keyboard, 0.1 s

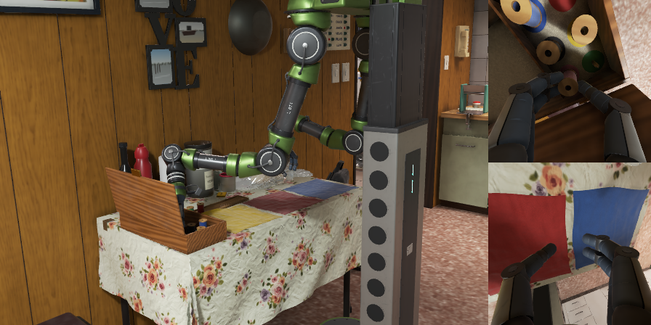R 180 529 2146, 22 95 22, 66 -31 68, 39, tips 0 -29 145, 12 27 147, -12 27 147. L -239 575 1595, 0 100 0, 19 0 -98, 19, tips 0 19 145, 12 -17 146, -12 -18 146. Base. Camera 647, -1 22 98, 100 3 0

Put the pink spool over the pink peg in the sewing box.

L> x1 thumb 0 3 1 index 0 -3 1 middle 0 -3 1
